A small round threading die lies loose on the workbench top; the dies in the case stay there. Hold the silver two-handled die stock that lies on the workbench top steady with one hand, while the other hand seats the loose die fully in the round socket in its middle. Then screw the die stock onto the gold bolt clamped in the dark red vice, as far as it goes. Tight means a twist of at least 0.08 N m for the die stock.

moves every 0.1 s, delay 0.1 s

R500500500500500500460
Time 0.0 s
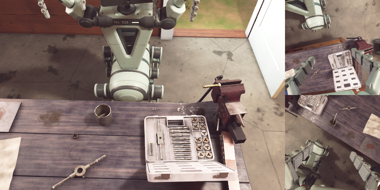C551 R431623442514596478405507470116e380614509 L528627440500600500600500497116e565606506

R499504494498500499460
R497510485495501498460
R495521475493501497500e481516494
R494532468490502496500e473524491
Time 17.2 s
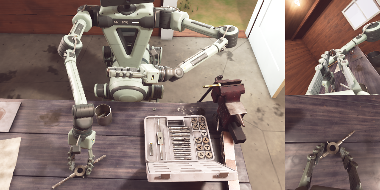C551 R442720339486588456403497525055e424666447 L474656402405475481471540587023e596669470

hold
hold
R500500500500500500460
R500500500500500500460
R500500500500500500460
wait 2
R500500500500500500460
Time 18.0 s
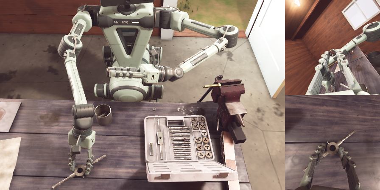C551 R442720339486588456403497525042e424666447 L474656402405475481471540587023e596669470

R500500500500500500490
R500500500500500500490
R500500500500500500490
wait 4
R500495499500499498500 L502500500503500498500
R500488499498499495500 L504500500506501497500
R502482502496498490500 L505499501509501495500
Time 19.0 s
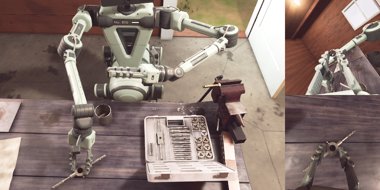C551 R442720338487589456403498525041e424666447 L474657402405476480472539588023e596668471

R505479506494497486500 L506499501512501494500
R506477511493496484500e451478515 L508499502514501494500
R509477515493495483500e452482517 L509499502514501494500
R510477518494495483500e454488519 L509499502513502493500
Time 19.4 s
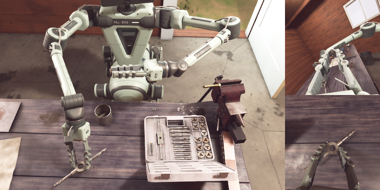C551 R443711341505585448404518520041e407658451 L477656402403487479476525594023e597659475

R512477521494495483500e456492520 L509500502513502493500
R513476523493495483500e458496521 L510500502514501494500
R514476525493495483500e461499522 L511500503514501494500
R515476527493495483500 L512499503514502494500e498485510
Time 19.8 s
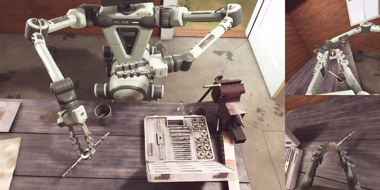C551 R448702350530575440411544510041e388654460 L482656403402501480480507598023e596648481

R516475529492494484500 L512499503514502495500e500490508
R517475531492494484500 L512499503514501495500e500492507
R517475531492494484500 L512499503514501495500e499493506
R517476532491494484500 L511499504514501495500e499494504
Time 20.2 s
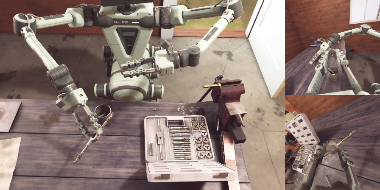C551 R455691362551557436424565497041e373655470 L487656405402513483482487597023e596643484

R517476532491494484500 L511499504514502495500e499496502
R517477532491494485500 L511499504514502495500e498497500
R518479532491494485500 L511500503514501495500e498498499
R518479531491494485500 L510499504514501495500e498499498
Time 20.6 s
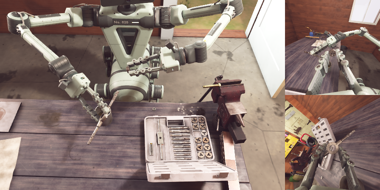C551 R463681376568534434442579481041e362658478 L492656406403524490482468593023e595641486

R518480531491493485500e493497512 L509499504514502496500e497500496
R518481530491493485500e497490509 L508499503514502496500e497501495
R516483528490494485500 L508499503514501496500e497502494
R516484528490494486500 L508499503514501496500e497503494
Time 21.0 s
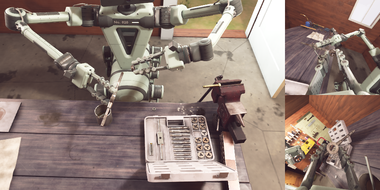C551 R470672390578507438464586465041e359656484 L497655408405532498481450584023e594641484

R515485525490494486500 L506499503514501496500e496504492
R515487524490494485500 L505499503515501496500e495503491
R514489522490494485500 L504499503514501496500e494500492
R513490520490494486500 L503498503511501497500e494499493
